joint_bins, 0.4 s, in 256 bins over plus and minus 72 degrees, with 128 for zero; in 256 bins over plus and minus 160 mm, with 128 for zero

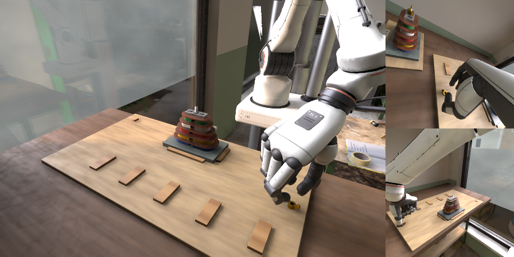R joints -27 22 104 -62 53 80, 649 186 38, 0 0 -100, 83 -56 0, 11, tips 24 43 154, 25 90 157, 9 61 105, -14 57 94, -30 56 84. Torso joints 459. Base. Camera 1054 184 380, -77 -44 -47, -51 86 1

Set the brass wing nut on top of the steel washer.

128 128 129 127 127 129 22 128 128 128 128 128 128 128 128 128 128 128 128 128 128 128 128 128 128 128
